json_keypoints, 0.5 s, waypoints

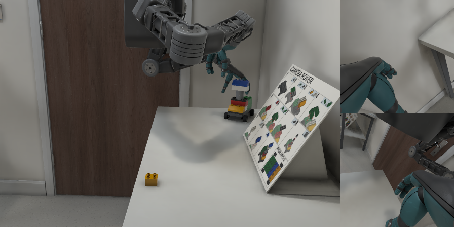R 284 -129 198, -1 -1 -100, -70 72 0, 59, tips 15 10 124, 23 84 125, 6 84 125, -10 40 66. L 361 232 41, 1 0 -100, -100 0 -1, 96, tips 15 12 123, 21 -106 124, 4 -106 125, -13 -107 122. Base. Camera 359 -1556 449, -17 94 -29, 98 18 1
{"right": {"points": [284.7, -128.4, 317.6, 311.2, -157.5, 197.5, 255.9, -101.0, 197.7], "thumb": [15.0, 9.7, 124.3], "index": [23.3, 83.7, 124.9], "middle": [6.3, 83.9, 125.5], "ring": [-9.9, 40.4, 66.1]}, "left": {"points": [359.8, 231.7, 161.0, 302.6, 231.8, 40.7, 418.5, 232.1, 41.4], "thumb": [15.0, 12.0, 123.1], "index": [21.1, -105.7, 124.2], "middle": [4.0, -106.2, 125.3], "ring": [-12.6, -106.9, 121.5]}, "base": [0.0, 0.0, 0.000]}

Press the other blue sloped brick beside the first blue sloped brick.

{"right": {"points": [255.5, -154.0, 312.9, 273.1, -189.7, 192.9, 235.7, -119.9, 192.8], "thumb": [15.1, 9.5, 124.3], "index": [23.3, 83.9, 124.9], "middle": [6.3, 84.1, 125.5], "ring": [-9.9, 40.4, 66.5]}, "left": {"points": [359.7, 231.3, 160.9, 302.5, 231.5, 40.6, 418.5, 231.9, 41.3]}, "base": [0.2, 0.3, 0.001]}
